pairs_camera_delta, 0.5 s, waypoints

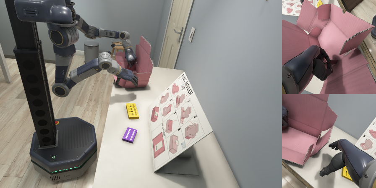R -92 -70 1083, -9 59 80, 97 -14 21, 96, tips 15 -9 124, 21 101 126, 4 103 126, -13 103 122, -28 102 104. L -86 -213 1388, 7 68 73, -33 -67 66, 0, tips 17 -36 105, 20 -51 105, 7 -45 63, -10 -43 56, -22 -42 51. Base. Camera 660, 15 -81 -56

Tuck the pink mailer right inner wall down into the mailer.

R: position x=-35 y=+5 z=+59 rotation rx=+4.6 ry=+6.8 rz=+2.4 grip=-1 thumb thumb_x=+0 thumb_y=+0 thumb_z=+0 index index_x=+0 index_y=+2 index_z=+0 middle middle_x=+0 middle_y=-1 middle_z=+0 ring ring_x=+0 ring_y=-1 ring_z=+0 little little_x=+0 little_y=-1 little_z=+0 | L: position x=-6 y=+11 z=+8 rotation rx=+0.2 ry=-0.4 rz=+0.9 thumb thumb_x=+4 thumb_y=-22 thumb_z=-13 index index_x=+4 index_y=+19 index_z=-13 middle middle_x=+0 middle_y=+0 middle_z=+0 ring ring_x=+0 ring_y=+1 ring_z=+0 little little_x=+0 little_y=+0 little_z=+0 | base forward=+0 left=+0 turn_left=+0.0
